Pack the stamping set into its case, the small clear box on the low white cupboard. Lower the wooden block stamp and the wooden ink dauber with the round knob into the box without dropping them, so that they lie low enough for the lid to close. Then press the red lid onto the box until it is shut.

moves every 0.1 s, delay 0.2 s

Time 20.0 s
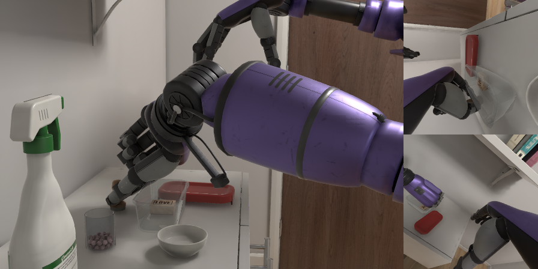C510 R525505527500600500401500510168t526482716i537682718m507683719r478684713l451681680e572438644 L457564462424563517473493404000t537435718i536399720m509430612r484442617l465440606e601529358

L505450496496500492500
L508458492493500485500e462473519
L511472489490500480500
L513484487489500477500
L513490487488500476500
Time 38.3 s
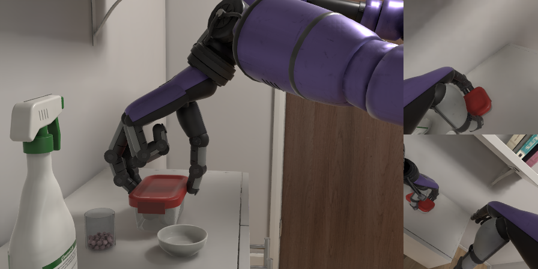C510 R525505527500600500401500510168t526482716i537682718m507683719r478684713l451681680e572437644 L481557454502600501599499489091t527478718i542360719m511360719r483425598l461426589e591509354

hold
L501502500
L501505499
L501506499
L501508499
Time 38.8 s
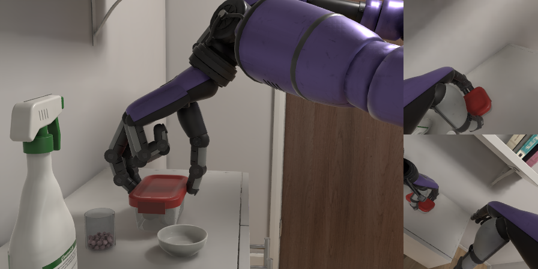C510 R525505527500600500401500510168t526482716i537682718m507683719r478684713l451681680e572438644 L481558454500600501599500489091t527478718i542360719m511360719r483425598l461426589e591509354

L501510500
L502511500
hold
hold
L502508500
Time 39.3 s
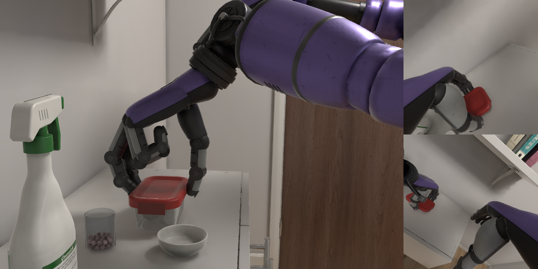C510 R525505527500600500401500510168t526482716i537682718m507683719r478684713l451681680e572438644 L481558454500600501599500489091t527478718i542361719m511360719r483425598l461426589e591510354

L502505500
L501502500
L501500500
hold
L502500500
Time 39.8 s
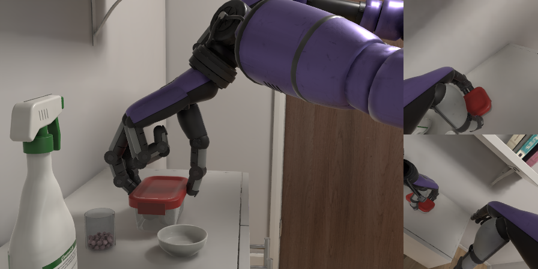C510 R525505527500600500401500510168t526482716i537682718m507683719r478684713l451681680e572438644 L481558454500600501599500489091t527478718i542361719m511360719r483425598l461426589e591510354

hold
hold
Lt501478498i499511499m500511498
Lt500493500i500504500m500504500
Lt500501500i500499500m500499500
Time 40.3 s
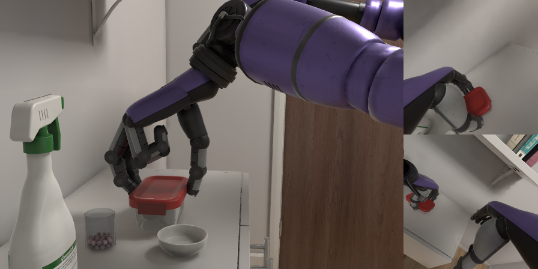C510 R525505527500600500401500510168t526482716i537682718m507683719r478684713l451681680e572438644 L481558454500600501599500489091t527478718i542360719m511360719r483425598l461426589e591510354

Lt500502500i500498500m500498500
Lt500503500i500497500m500497500
Lt500504500i500496500m500496500
Lt500506500i500492500m500492500r500504505l501504504
Lt500504500i500494500m500494500r500505507l501502505
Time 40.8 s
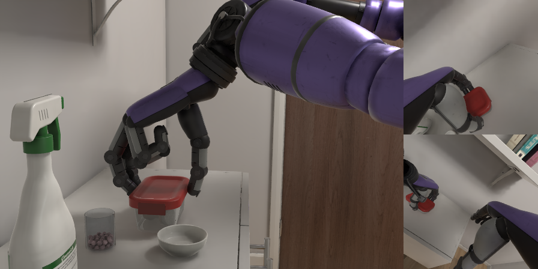C510 R525505527500600500401500510168t526482716i537682718m507683719r478684713l451681680e572438644 L481558454500600501599500489097t526481718i542358719m511358719r483425598l461426589e591510354

Lt500502500r500503511l501502507
Lr500501506l501501505
Lr500500504l502504506
Lr500500504l501503505
Ll501502505
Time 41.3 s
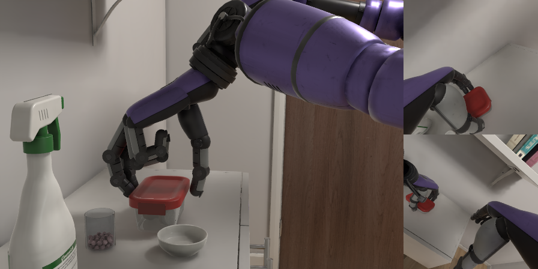C510 R525505527500600500401500510168t526482716i537682718m507683719r478684713l451681680e572437644 L481558454500600501599500489109t526486718i542351719m511351719r483429609l462430597e591510354

Lt500499500r500500504l501500503
L501497500r500500504l501499502
L501488500l500499502e491496506
L501477499
L503465498
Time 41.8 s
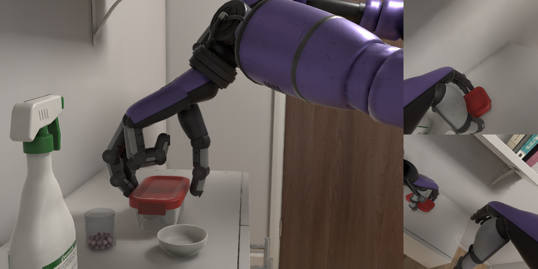C510 R525505527500600500401500510168t526482716i537682718m507683719r478684713l451681680e572438644 L481558454500600501599500489109t526486718i542351719m511351719r483429614l463433603e591510354

L509460497
L522464491
L535475485
L543484481
L544490479e522489478
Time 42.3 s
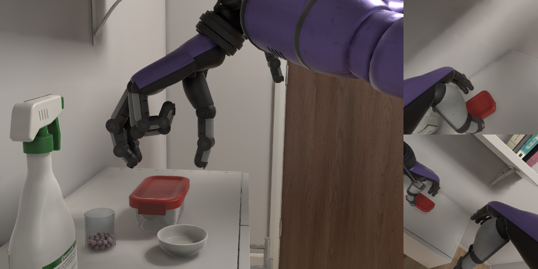C510 R525505527500600500401500510168t526482716i537682718m507683719r478684713l451681680e572438644 L485542451500600501599501490108t526485718i542351719m511351719r483429616l462432604e591503351

L542493481
L538493483
L530494486
L522496490
L511498494
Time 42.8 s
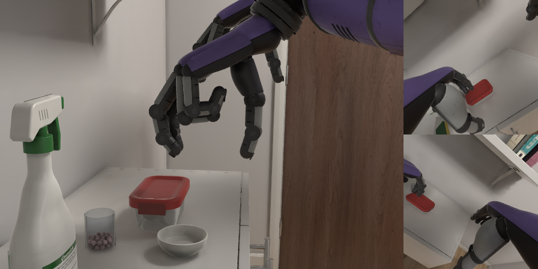C510 R525505527500600500401500510168t526482716i537682718m507683719r478684713l451681680e572438644 L507535442497600502599503490108t526485718i542351719m511351719r483429616l462432604e607495336

L504500498
hold
hold
hold
hold
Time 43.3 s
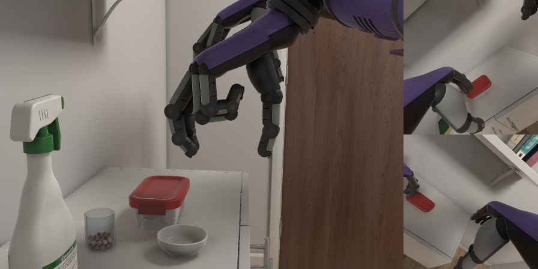C510 R525505527500600500401500510168t526482716i537682718m507683719r478684713l451681680e572438644 L513535439500600501599501489108t526485718i542351719m511351719r483429616l462432604e611493333

hold
hold
hold
hold
hold
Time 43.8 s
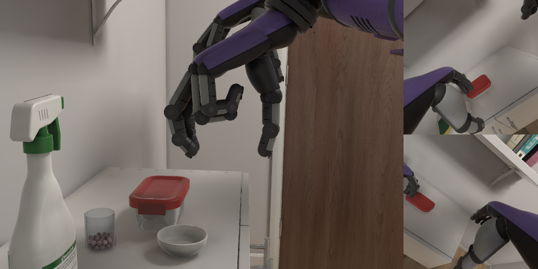C510 R525505527500600500401500510168t526482716i537682718m507683719r478684713l451681680e572438644 L513535439500600501599500489108t526485718i542351719m511351719r483429616l462432604e611493333

hold
hold
hold
hold
hold
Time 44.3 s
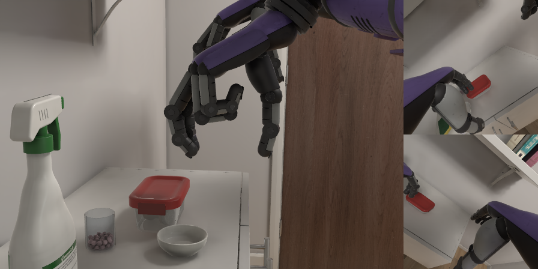C510 R525505527500600500401500510168t526482716i537682718m507683719r478684713l451681680e572438644 L513535439500600501599500489108t526485718i542351719m511351719r483429616l462432604e611493333

done
